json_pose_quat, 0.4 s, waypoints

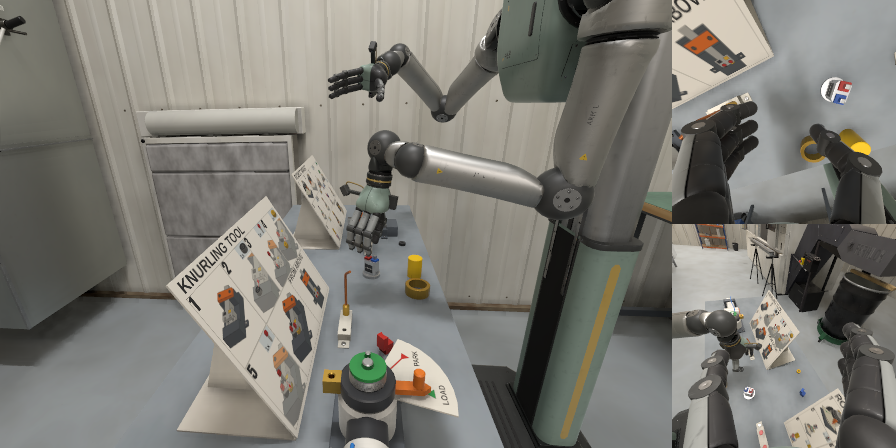R 506 -121 505, 42 83 -37, 91 -37 21, 126, tips 0 -75 145, 23 74 147, 0 74 147, -23 74 147. L 465 111 149, 14 3 -99, -47 -88 -9, 60, tips 0 39 145, 23 -38 147, 0 -38 146, -23 -38 146. Base. Camera 459 850 475, 11 -93 -35, -99 -11 -3
{"right": {"position": [0.506, -0.121, 0.505], "rotation": [0.237, -0.652, -0.510, -0.508], "gripper": 0.126, "thumb": [0.000, -0.075, 0.145], "index": [0.023, 0.074, 0.147], "middle": [0.000, 0.074, 0.147], "ring": [-0.023, 0.074, 0.147]}, "left": {"position": [0.465, 0.111, 0.149], "rotation": [0.032, -0.967, 0.244, -0.067], "gripper": 0.060, "thumb": [0.000, 0.039, 0.145], "index": [0.023, -0.038, 0.147], "middle": [0.000, -0.038, 0.146], "ring": [-0.023, -0.038, 0.146]}, "base": [0.000, 0.000, 0.000]}

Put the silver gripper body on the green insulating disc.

{"right": {"rotation": [0.237, -0.652, -0.510, -0.509]}, "left": {"position": [0.438, 0.022, 0.086], "rotation": [-0.046, -0.943, 0.285, -0.167], "index": [0.023, -0.037, 0.147], "middle": [0.000, -0.037, 0.146], "ring": [-0.023, -0.037, 0.146]}}
